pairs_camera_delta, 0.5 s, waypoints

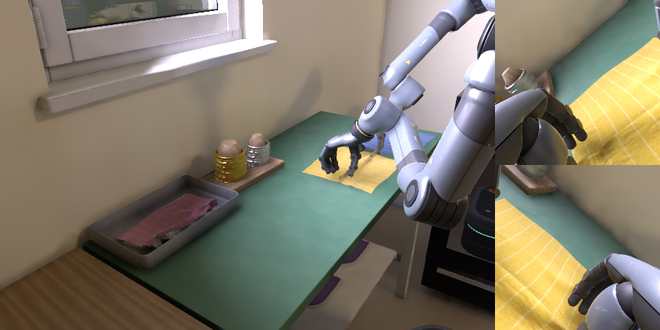R 389 -56 1333, 4 90 43, -82 -21 53, 38, tips 17 10 124, 25 64 125, 6 64 125, -16 87 121. L 272 10 1193, 3 90 44, 78 26 -58, 33, tips 15 -15 124, 25 -64 125, 6 -64 124, -15 -70 121. Base. Camera 1344, -3 -90 -43

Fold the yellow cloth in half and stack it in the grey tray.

R: position x=+0 y=+11 z=+6 rotation rx=-0.7 ry=-0.2 rz=-0.7 grip=+1 thumb thumb_x=+0 thumb_y=-1 thumb_z=+0 index index_x=+0 index_y=+0 index_z=+0 middle middle_x=+0 middle_y=+1 middle_z=+0 ring ring_x=+0 ring_y=+0 ring_z=+0 | L: position x=-4 y=+12 z=+11 rotation rx=-0.3 ry=+0.2 rz=-0.4 grip=+1 thumb thumb_x=+0 thumb_y=+0 thumb_z=+0 index index_x=+0 index_y=+0 index_z=+0 middle middle_x=+0 middle_y=+0 middle_z=+0 ring ring_x=+0 ring_y=+0 ring_z=-1 | base forward=+0 left=+0 turn_left=+0.0
